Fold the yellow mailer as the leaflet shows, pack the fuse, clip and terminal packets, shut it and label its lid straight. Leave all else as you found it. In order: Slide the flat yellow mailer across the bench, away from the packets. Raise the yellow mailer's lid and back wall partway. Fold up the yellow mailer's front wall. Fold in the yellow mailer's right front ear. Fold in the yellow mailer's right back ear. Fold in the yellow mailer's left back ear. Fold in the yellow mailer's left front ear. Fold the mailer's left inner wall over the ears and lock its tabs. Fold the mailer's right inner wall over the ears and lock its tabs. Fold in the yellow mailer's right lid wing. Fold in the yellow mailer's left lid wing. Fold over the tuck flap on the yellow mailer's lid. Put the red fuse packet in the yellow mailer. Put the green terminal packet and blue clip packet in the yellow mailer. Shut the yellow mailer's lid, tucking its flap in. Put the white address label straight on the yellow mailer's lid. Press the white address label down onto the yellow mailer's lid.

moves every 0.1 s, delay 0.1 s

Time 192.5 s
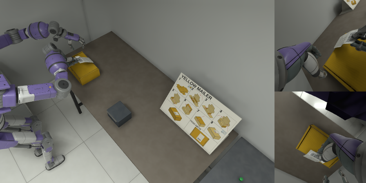C554 R400773513572539557470592476000t515539624i521549625m504551625r487547622e399744429 L395776549508600502402509482061t515491624i521415625m504415625r487414621e293741539

hold
R495507499500503501500 L514501490
R491513499499505502500 L529502480500500501500
R490516498498504503500 L536502474
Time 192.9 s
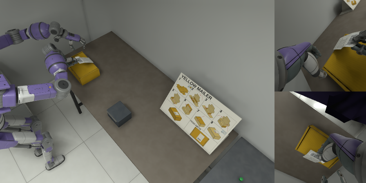C554 R399775512573540555468592476000t515539624i521549625m504551625r487547622e399745429 L398776546508600501402508482061t515491624i521415625m504415625r487414621e295741538

R493514497497503503500 L536501474500499501500
R493514496497501504500 L535501475500499501500
R494512496497500505500 L535501475e535492482
R495512495496500505500 L535502475500500501500
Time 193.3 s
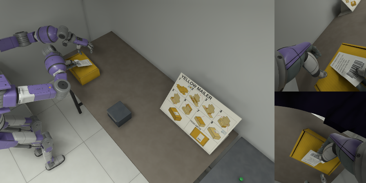C554 R395781511573545551463589474000t515539624i521549625m504551625r487547622e396748431 L413777536506600501402506481061t515491624i521415625m504415625r487414621e311741532

R496510496496500505500 L531503477
R497507497 L514516480
L496527486500500500500
Rt504518493m501495498 L491529492
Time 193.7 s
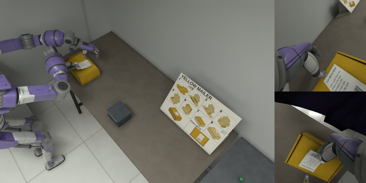C554 R394785509570552549458586470000t515539624i521549625m504551625r487547622e395749430 L422781527505600501402505481061t515491624i521415625m504415625r487414621e322739524

R500500501 L496521497
L499511500
L499508500t501500500
hold
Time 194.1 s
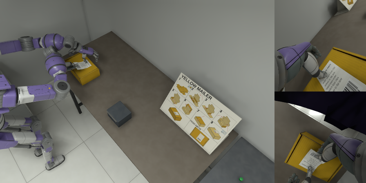C554 R394785509570551549458586470000t516539624i521550625m504550625r487547622e395749430 L421787525505600501402505481062t514492624i521415625m504415625r487414621e320744524

Lt502500501
hold
hold
L499508501
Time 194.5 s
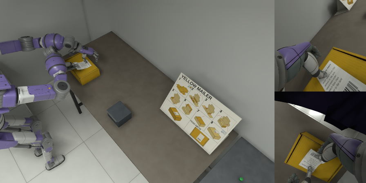C554 R394785509570551549458586470000t516539624i521550625m504550625r487547622e395749430 L421787525505600501402505481061t514491624i521415625m504415625r487414621e320744523

Lt503500500
R502500501
hold
Lt503501501
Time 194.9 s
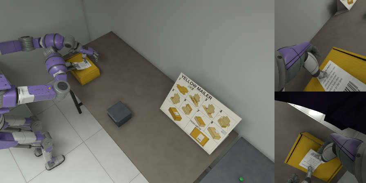C554 R394785509570551549458586470000t516539624i521550625m504550625r487547622e395749430 L421787525504600501402504481061t514491624i521415625m504415625r487414621e320744523

hold
hold
R502499501t501510497i499495498m500498499
R502498501t501500500i500501500m500499500 Lt503501500
R502497501t500499500m500501500r500501500
